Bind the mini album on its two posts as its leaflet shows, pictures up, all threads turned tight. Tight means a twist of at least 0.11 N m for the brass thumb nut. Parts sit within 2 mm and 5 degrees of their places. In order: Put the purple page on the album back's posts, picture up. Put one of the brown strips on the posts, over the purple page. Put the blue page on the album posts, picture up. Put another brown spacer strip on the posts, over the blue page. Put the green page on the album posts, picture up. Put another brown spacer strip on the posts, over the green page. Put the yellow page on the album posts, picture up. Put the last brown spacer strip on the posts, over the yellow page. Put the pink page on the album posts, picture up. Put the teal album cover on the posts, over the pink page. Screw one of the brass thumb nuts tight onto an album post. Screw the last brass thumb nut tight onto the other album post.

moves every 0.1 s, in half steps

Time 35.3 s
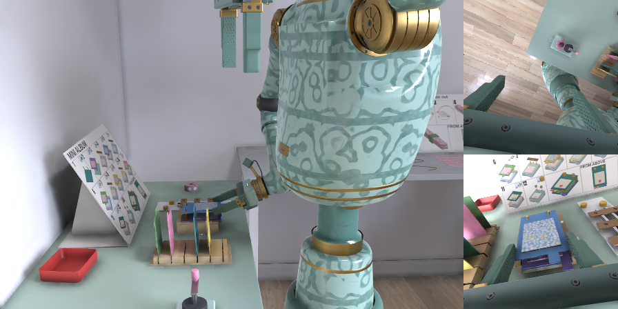C514 R486618560407537495495500600079e531547614 L503507408499600500475499597110e571430394

hold
hold
hold
R502498500500500496500
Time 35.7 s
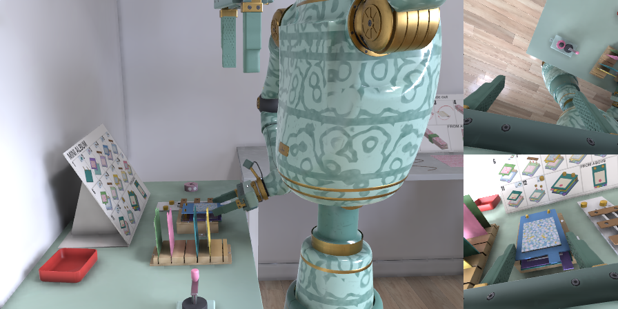C514 R486618560407537495495500600079e531548614 L503507408499600501475499597110e571430394

R502494500500500494500
R500492502
R498492502
R500498500
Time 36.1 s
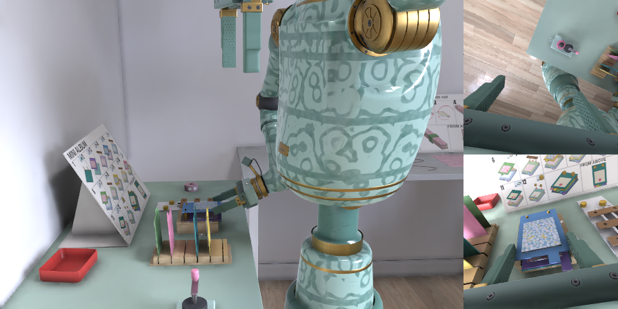C514 R486617560408539495495500600079e531546615 L503507408499600500475499597110e571430394

R500504500
R500508500
R500506500
R500504500
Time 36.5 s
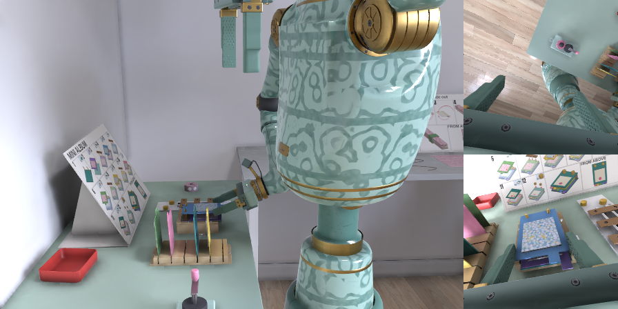C514 R486618560408539495495500600079e531547615 L503507408499600500475499597110e571430394

hold
hold
hold
R502506500500500498500
R502512500500500496500
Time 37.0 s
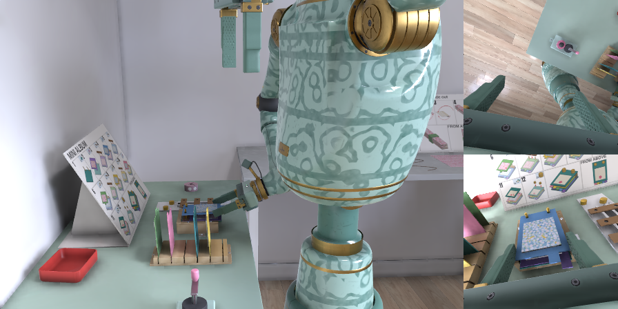C514 R486620560408540495495500600079e531547614 L503507408499600500475499597110e571430394

R500514500500500496500
R500512500500500496500
hold
R500502500500500500513
